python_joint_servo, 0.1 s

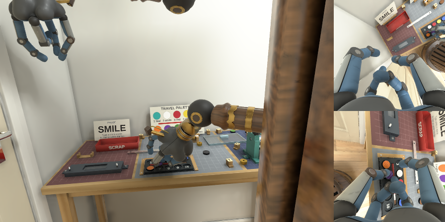R joints -31 -12 -13 103 -9 -52 99, 482 128 42, 52 38 -77, 58 -81 0, 12, tips 0 -11 178, 50 0 179, -1 21 177, 26 0 113. L joints -34 74 86 136 -58 -108 -4, 542 434 448, 39 0 -92, 0 -100 0, 30, tips 0 22 179, 50 0 179, 0 -27 179, 26 0 114. Torso joints 537. Camera -128 247 402, 94 -25 -25, -27 -96 -6
right.servo_j([-0.535, -0.210, -0.219, 1.805, -0.149, -0.906, 1.728])
right.gripper.move(0.012)
right.move_thumb(0.000, -0.011, 0.178)
right.move_index(0.050, 0.000, 0.179)
right.move_middle(-0.001, 0.021, 0.177)
right.move_ring(0.026, 0.000, 0.113)
left.servo_j([-0.601, 1.286, 1.495, 2.378, -1.010, -1.877, -0.064])
left.gripper.move(0.030)
left.move_thumb(0.000, 0.022, 0.179)
left.move_index(0.050, 0.000, 0.179)
left.move_middle(0.000, -0.027, 0.179)
left.move_ring(0.026, 0.000, 0.114)
torso.move(0.537)

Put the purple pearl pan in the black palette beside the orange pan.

right.servo_j([-0.534, -0.213, -0.217, 1.804, -0.147, -0.901, 1.725])
right.gripper.move(0.000)
right.move_thumb(0.000, -0.006, 0.175)
right.move_middle(-0.001, 0.015, 0.174)
right.move_ring(0.026, 0.000, 0.114)
left.gripper.move(0.029)
left.move_index(0.049, 0.000, 0.179)
